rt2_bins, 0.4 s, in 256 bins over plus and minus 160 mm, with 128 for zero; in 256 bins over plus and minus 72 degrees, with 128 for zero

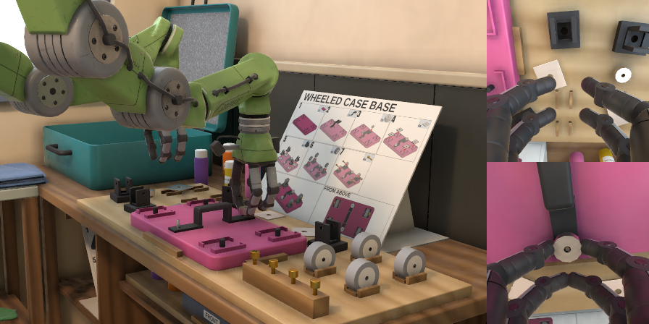R 553 29 65, 0 0 -100, 8 100 0, 19, tips 18 -18 146, 18 18 146, -18 5 142, -18 -5 142. L 491 290 135, 0 0 -100, 0 100 0, 24, tips 19 20 146, 18 -20 147, -18 -20 147, -18 21 147. Base. Camera -167 -1060 404, 53 83 -19, 84 -54 0

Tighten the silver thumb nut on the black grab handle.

0 128 126 128 128 128 113 246 128 128 128 128 128 129 128 128 128 128 128 128 128 128 128 128 128 128 205 128 128 128 128 128 128 128 128 128 128 128 128 128 128 128
